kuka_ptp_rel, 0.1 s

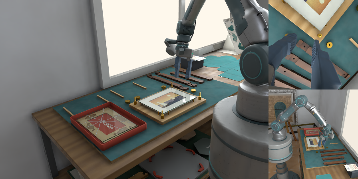R joints 11 40 100 16 50 33, 559 -48 99, -10 24 -97, 83 56 5, 43. Torso joints 227. Base. Camera -416 672 557, 83 -39 -40, -45 -89 -6

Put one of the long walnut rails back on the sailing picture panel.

PTP_REL {A1 -0.67, A2 0.51, A3 -1.30, A4 -1.51, A5 -0.36, A6 -8.31}
